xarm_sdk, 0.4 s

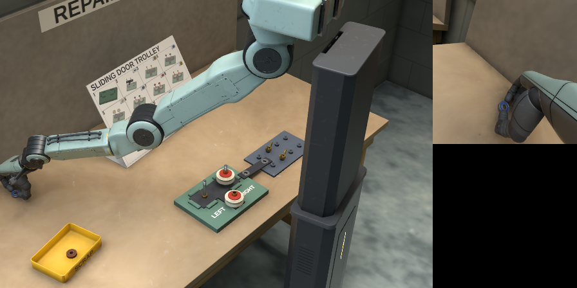R 801 231 3, 4 0 -100, 99 -12 4, 12, tips 22 33 129, 23 76 130, 8 52 88, -14 49 79. Base. Camera -458 1258 1390, 37 -69 -62, -88 -48 1
arm.set_servo_cartesian([800.8, 230.5, 3.0, 178.0, -0.1, 83.1])
arm.set_gripper_position(87)
arm.move_thumb(22.3, 33.5, 128.6)
arm.move_index(23.5, 76.4, 130.4)
arm.move_middle(8.0, 52.4, 88.2)
arm.move_ring(-13.8, 48.6, 78.8)
base.move(0.0, 0.0, 0.0)

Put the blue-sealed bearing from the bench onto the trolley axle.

arm.set_servo_cartesian([800.4, 230.4, 36.8, 178.0, -0.1, 83.1])
arm.set_gripper_position(0)
arm.move_thumb(23.3, 37.5, 127.6)
arm.move_index(24.5, 71.4, 129.4)
arm.move_middle(8.0, 52.4, 82.4)
arm.move_ring(-13.8, 48.6, 73.3)
